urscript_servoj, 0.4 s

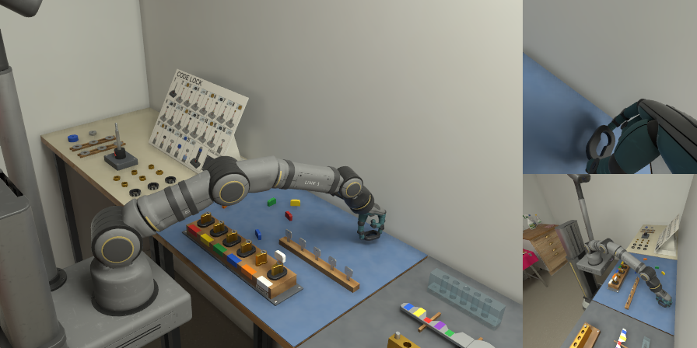R joints 24 61 8 47 -3 35 -7, 679 -212 30, 0 0 -100, 97 -25 0, 30, tips 13 11 104, 12 70 105, 5 37 57. Torso joints 513. Base. Camera -308 -900 823, 58 67 -47, 76 -65 1
servoj([0.4262, 1.0652, 0.1333, 0.8255, -0.0463, 0.6140, -0.1199])
rq_move(160)
set_thumb([0.013, 0.011, 0.104])
set_index([0.012, 0.070, 0.105])
set_middle([0.005, 0.037, 0.057])
set_torso([0.513])
set_base([0.000, 0.000, 0.0000])

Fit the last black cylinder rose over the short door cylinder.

servoj([0.5558, 0.6568, 0.2429, 1.4231, 0.0013, 0.4422, -0.2481])
rq_move(207)
set_thumb([0.014, 0.026, 0.103])
set_index([0.013, 0.056, 0.104])
set_middle([0.005, 0.037, 0.055])
